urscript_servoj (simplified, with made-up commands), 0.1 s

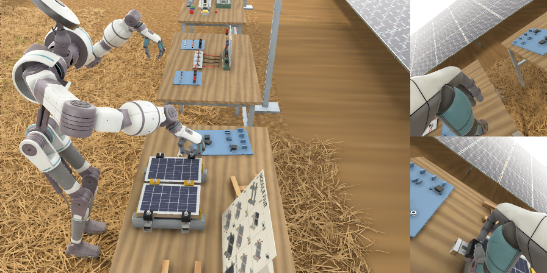R joints 122 56 -121 112 50 -54 77, 727 -271 120, 0 -1 -100, 100 -6 0, 6, tips 24 39 134, 26 77 136, 9 54 91. L joints 4 56 49 133 69 -97 14, 444 524 291, 1 0 -100, -100 0 -1, 40, tips 21 -28 153, 33 -89 155, 9 -88 155. Torso joints 503. Base. Camera 807 -1739 1232, -1 83 -56, 100 3 2
right: servoj([2.1352, 0.9765, -2.1183, 1.9467, 0.8657, -0.9397, 1.3468])
right: rq_move(242)
right: set_thumb([0.024, 0.039, 0.134])
right: set_index([0.026, 0.077, 0.136])
right: set_middle([0.009, 0.054, 0.091])
left: servoj([0.0666, 0.9740, 0.8534, 2.3158, 1.2070, -1.6861, 0.2492])
left: rq_move(169)
left: set_thumb([0.021, -0.028, 0.153])
left: set_index([0.033, -0.089, 0.155])
left: set_middle([0.009, -0.088, 0.155])
set_torso([0.503])
set_base([0.000, 0.000, 0.0000])

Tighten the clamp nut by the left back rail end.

right: servoj([2.1774, 1.0135, -2.1710, 1.9034, 1.0247, -0.6865, 0.9434])
right: rq_move(243)
right: set_thumb([0.025, 0.040, 0.134])
right: set_middle([0.009, 0.054, 0.093])
left: servoj([0.0684, 0.9771, 0.8543, 2.3159, 1.2084, -1.6875, 0.2510])
left: rq_move(170)
set_torso([0.502])
set_base([0.000, 0.000, -0.0001])
